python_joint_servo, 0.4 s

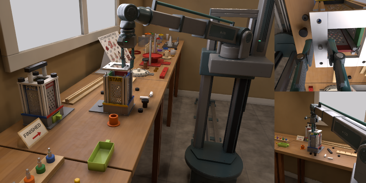R joints 44 101 155 155 0 -101 -45, 593 -525 236, 0 0 -100, 2 -100 0, 25. Torso joints 690. Base. Camera 1564 -240 508, -90 -22 -37, -24 97 2
arm.servo_j([0.769, 1.759, 0.155, 0.155, 0.003, -1.761, -0.788])
arm.gripper.move(0.025)
torso.move(0.690)
base.move(0.000, 0.000, 0.000)

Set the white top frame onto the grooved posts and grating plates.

arm.servo_j([0.771, 1.746, 0.153, 0.153, 0.000, -1.749, -0.789])
arm.gripper.move(0.016)
